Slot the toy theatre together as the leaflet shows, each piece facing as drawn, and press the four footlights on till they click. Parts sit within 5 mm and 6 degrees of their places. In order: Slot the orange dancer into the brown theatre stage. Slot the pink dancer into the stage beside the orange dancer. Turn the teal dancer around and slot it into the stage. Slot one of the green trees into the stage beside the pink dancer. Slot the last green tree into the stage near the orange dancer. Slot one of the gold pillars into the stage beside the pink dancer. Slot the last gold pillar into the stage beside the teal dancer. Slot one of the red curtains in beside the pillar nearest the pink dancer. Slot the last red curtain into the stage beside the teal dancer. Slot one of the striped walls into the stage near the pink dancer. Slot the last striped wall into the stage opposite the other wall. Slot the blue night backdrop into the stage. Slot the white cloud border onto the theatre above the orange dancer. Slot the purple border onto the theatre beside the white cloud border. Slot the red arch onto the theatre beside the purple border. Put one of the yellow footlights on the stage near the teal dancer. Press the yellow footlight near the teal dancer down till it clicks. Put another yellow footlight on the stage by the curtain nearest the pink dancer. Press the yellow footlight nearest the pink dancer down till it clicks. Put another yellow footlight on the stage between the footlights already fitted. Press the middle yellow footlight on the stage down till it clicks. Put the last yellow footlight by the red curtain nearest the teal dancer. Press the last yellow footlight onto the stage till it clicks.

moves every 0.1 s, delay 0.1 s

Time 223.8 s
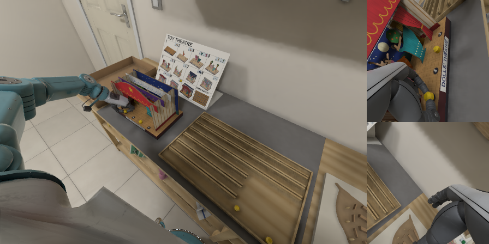C549 R611563260500600500548500588096t515488623i521606624m504606625e621569196 L425636386498598521401500490005t517468606i518439607m507457568e398554316 E528549

Lt500503500i500498500
hold
Li500499500
hold
L500496500m500500502
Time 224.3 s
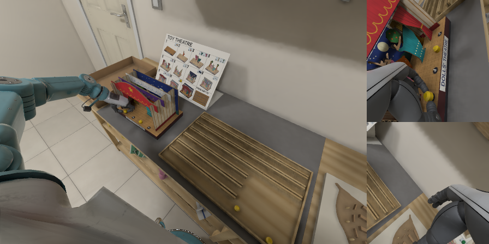C549 R611563260500600500548500588096t515488623i521606624m504606625e621569195 L425636386498598521401500490010t517472606i518436607m507457568e398554315 E528549

L500491500i500499500m500500504
L500489500m500500504
L499490500m500500504
hold
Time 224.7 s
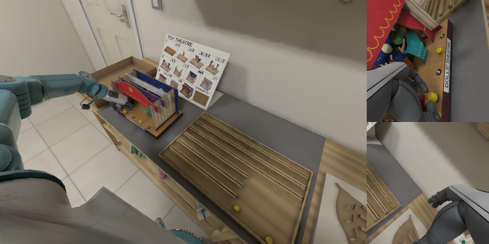C549 R611563260500600500548500588096t515488623i521606624m504606625e621569196 L425633386498598521401500490010t517472606i518435607m507457572e397553315 E528549

hold
L500500500
hold
Lt500497500i500502500
Lt500495500i500504500
Li500504500
Li500505500
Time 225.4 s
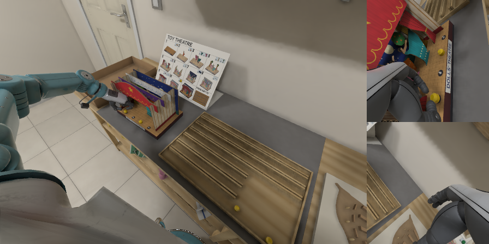C549 R611563260500600500548500588096t515488623i521606624m504606625e621569195 L424632386498598521401500490007t517470606i518437607m507457574e396552314 E528549

Lt500498500i500505500
Lt500498500
Lt500498500i500505500
Lt500497500i500505500
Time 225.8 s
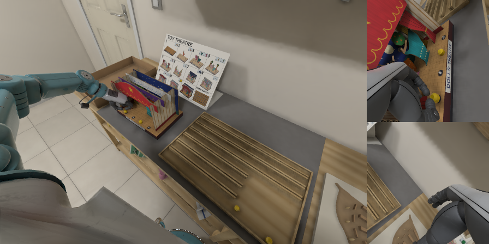C549 R611563260500600500548500588096t515488623i521606624m504606625e621569195 L424632386498598521401500490001t517466606i518442608m507457574e396552314 E528549

Lt500497500
Lt500497500i500504500
Lt500497500i500503500
Lt500496500
Lt500496500
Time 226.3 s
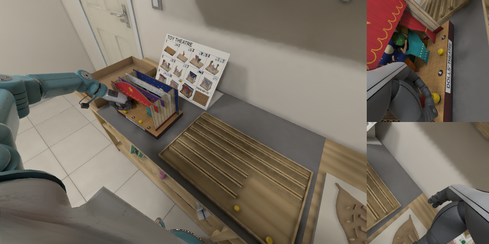C549 R611563260500600500548500588096t515488623i521606624m504606625e621569195 L424632386498598521401500490000t517462607i519448608m507457574e396552314 E528549

L500503500t500500499
L500507501t501498498i501503498m500500499
L500508501m500500497
L499509500
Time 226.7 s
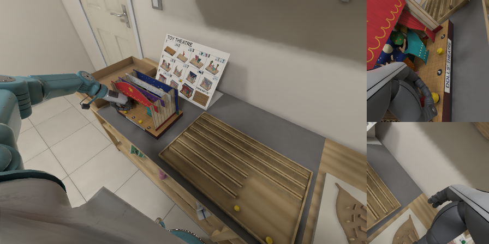C549 R611563260500600500548500588096t515488623i521606624m504606625e621569196 L425633386499598521401501490000t518461606i519449607m507457573e397553315 E528549

L497510501t500496498i500504498m500500497
L497511501t501491496i501509496m500500497
Lt502486492i503513493m500500497
Lm500500497
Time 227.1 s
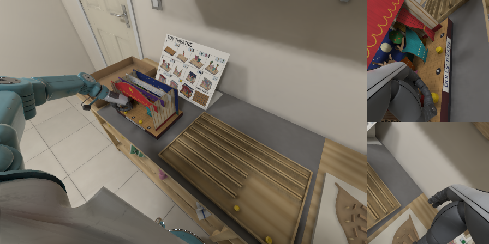C549 R611563260500600500548500588096t515488623i521606624m504606625e620569196 L425634387499598521401501489000t518460605i520450606m507457569e398554316 E528549

Li502512493m500500497
Lm500500497
L497507499
L496499498t501492495i501506496m500500501
L494491495t500503499i499495500m499500505
